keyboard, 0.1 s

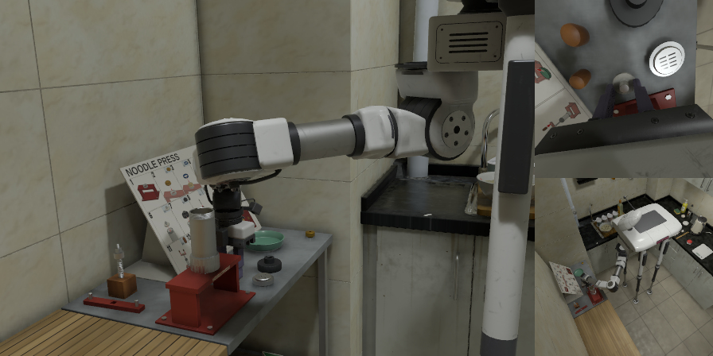R -100 476 1106, 0 100 0, 85 1 -53, 31. Base. Camera 501, -1 23 97, 100 4 0

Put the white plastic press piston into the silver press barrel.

> x21
